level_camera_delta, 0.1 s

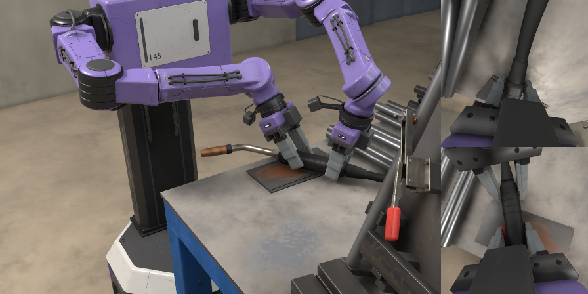R 142 607 1097, 45 85 -28, -54 0 -84, 45. L 215 611 1048, -22 96 15, -56 0 -83, 42. Camera 633, -3 46 89, 100 7 0

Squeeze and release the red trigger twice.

R500500501500500500490 L499500500500500500490
